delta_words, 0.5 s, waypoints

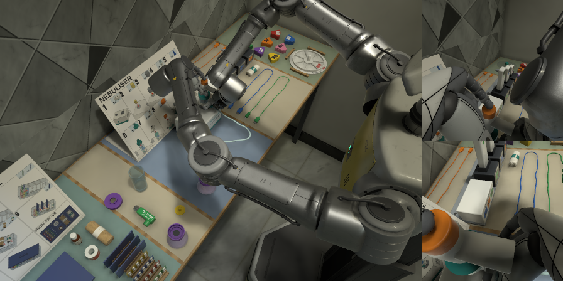R 12 986 899, -65 76 4, 55 43 72, 22, tips 15 23 122, 17 75 123, 7 47 76, -11 44 68. L -6 846 875, 62 77 13, 12 7 -99, 37, tips 13 -14 134, 15 -87 135, 7 -47 80, -11 -44 72. Base. Camera 1915, 2 81 59, 100 -2 0

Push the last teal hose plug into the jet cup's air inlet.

R right 59 up 38 away 15 tipaway 0 close 3t501503500i500499500m500500504r500500504 L up 16 tipaway 0 close 1t500500500i499500500m500500501r500500501
